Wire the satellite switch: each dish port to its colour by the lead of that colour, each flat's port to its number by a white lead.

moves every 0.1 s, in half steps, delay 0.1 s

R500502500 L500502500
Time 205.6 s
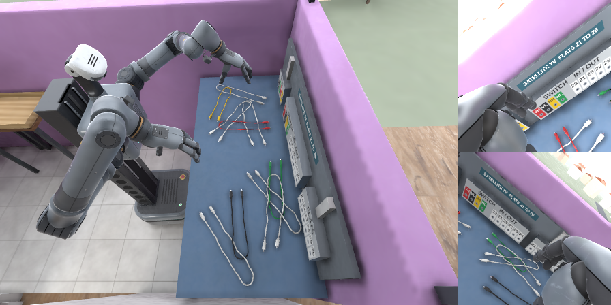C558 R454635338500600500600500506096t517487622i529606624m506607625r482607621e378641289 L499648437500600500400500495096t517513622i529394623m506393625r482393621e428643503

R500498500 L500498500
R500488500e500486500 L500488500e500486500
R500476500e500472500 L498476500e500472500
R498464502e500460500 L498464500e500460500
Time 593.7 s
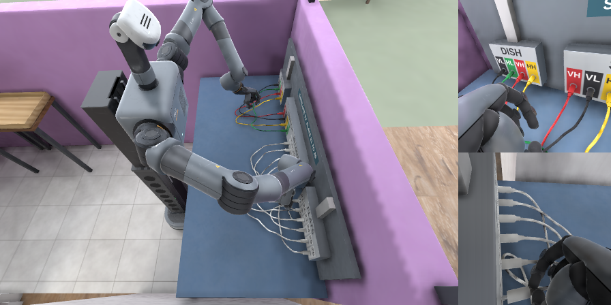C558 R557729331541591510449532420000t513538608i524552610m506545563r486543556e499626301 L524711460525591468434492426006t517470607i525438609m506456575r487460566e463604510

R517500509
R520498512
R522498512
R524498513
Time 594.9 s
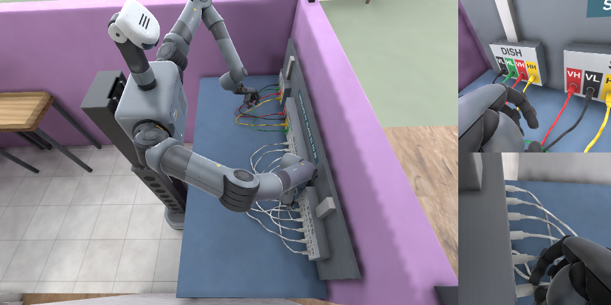C558 R560729332542590510449532420000t512541606i525555611m506545563r486543556e500628303 L524710460525591468434492426006t517470607i525438609m506456575r487460566e463604510

R485500503
R485500503
R487500502
L496500499
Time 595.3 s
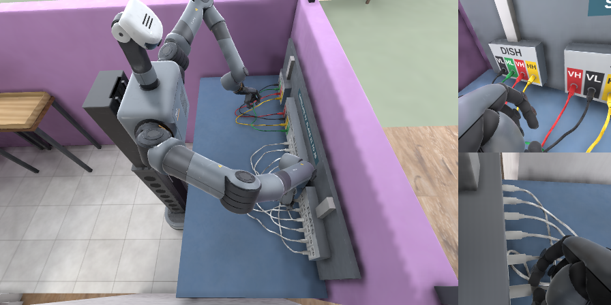C558 R559729332542590510450533420000t514540607i524554611m506545563r486543556e500627302 L525711460525591468434492425006t517470607i525438609m506456575r487460566e463604511

hold
hold
R491500502t505506496i499491491m500499503r500499502
R493500503t504491500i501508497m500500506r500499505
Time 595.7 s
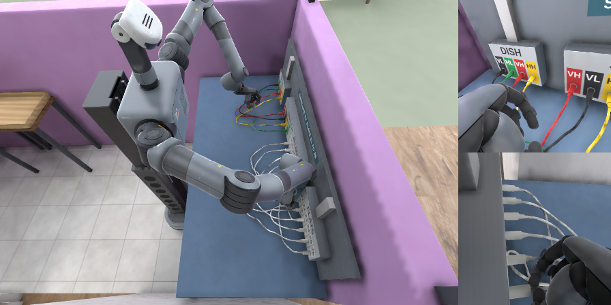C558 R559729332542590510449532420000t514539607i524553611m506545563r486542556e500627302 L525711460525591468434492425006t517470607i525438609m506456575r487460566e463604510

R495496503t503482501i502519498m500499509r500496507
R495492503t502481501i502522500m500500506r500498507
R487478502t500486501i501514500m500500505r500500506 L500502502
R473464501t500495499m500500503
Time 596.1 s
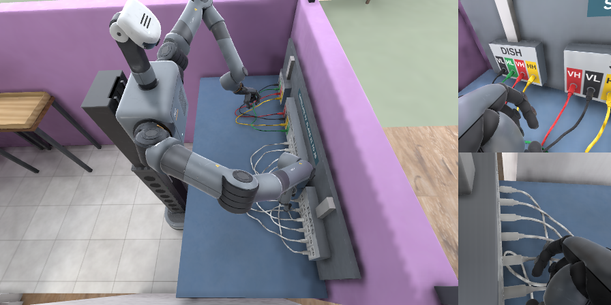C558 R557728332542590510450532420020t517521608i526572609m506544572r487539564e499626301 L524711460525591468434492426006t517470607i525438609m506456575r487460566e463604510

R447454500496492501500i500501500
R423454498489486502500i500499501
R411456498484478501500e474448477
R409460499480472500500
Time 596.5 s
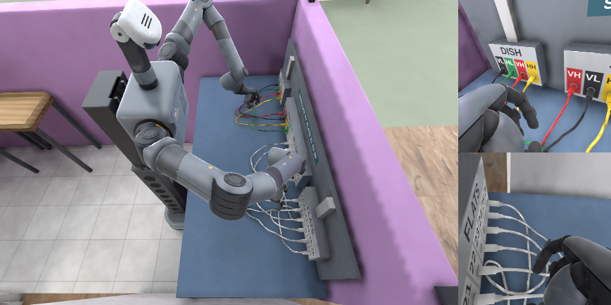C558 R545718332541591509456528415024t517519607i526574609m506544574r487540567e495618296 L524711460525591468434492426006t517470607i525438609m506456575r487460566e463604510

R411466500478466500500t500500501
R413470498476464500500
R427476499478470498500
R445484498484478497500
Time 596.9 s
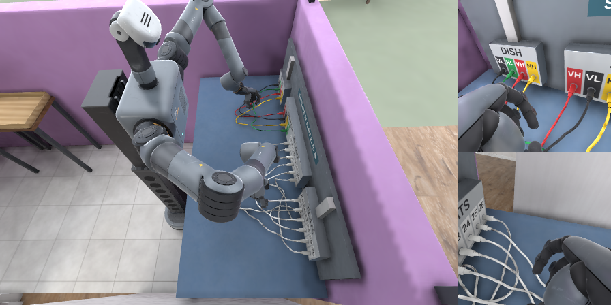C558 R526710331540591504479514403024t517518608i526574609m506544574r487540567e489609292 L525711460525591468434492425006t517470607i525438609m506456575r487460566e464604510

R474494499492488499500
R492502499496496501500
hold
hold
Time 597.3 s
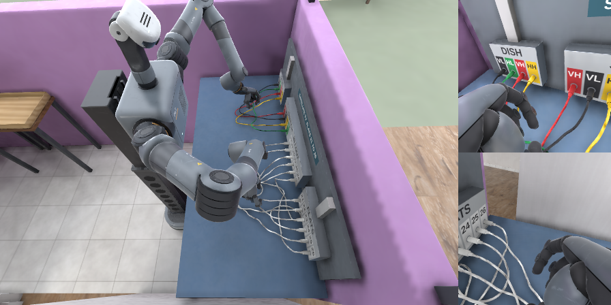C558 R520708331541591502487508401024t517518608i526574609m506544574r487540567e489607292 L524711460525591468434492425006t517470607i525438609m506456575r487460566e464604510

hold
hold
hold
hold
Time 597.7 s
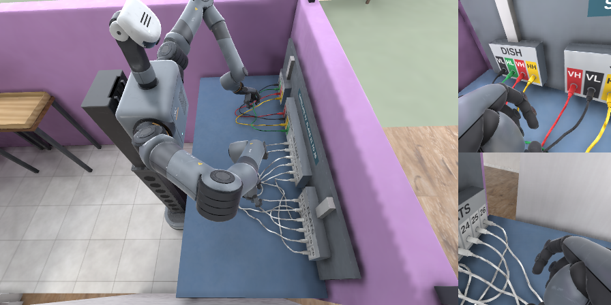C558 R520708331541591502487508401024t517518608i526574609m506544574r487540567e489607292 L524711460525591468434492425006t517470607i525438609m506456575r487460566e464604510

hold
hold
hold
hold
hold
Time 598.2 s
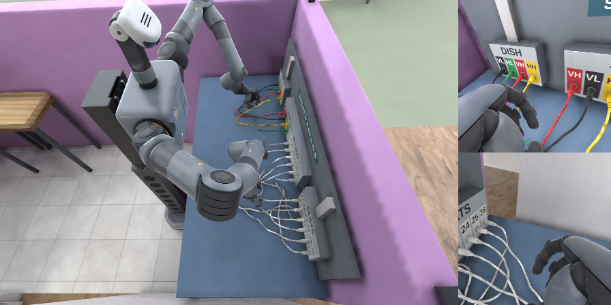C558 R521708331541591502487508401024t517518608i526574609m506544574r487540567e489607292 L524711460525591468434492425006t517470607i525438609m506456575r487460566e464604510

hold
hold
hold
hold
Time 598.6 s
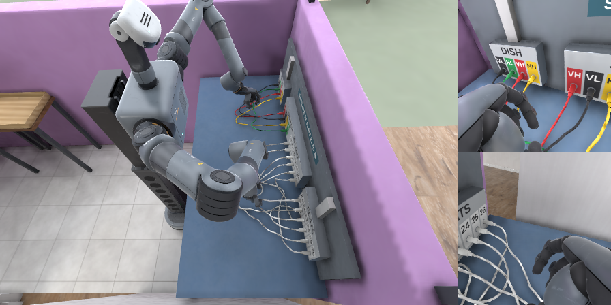C558 R521708331541591502487508401024t517518608i526574609m506544574r487540567e489607292 L524711460525591468434492425006t517470607i525438609m506456575r487460566e464604510

done
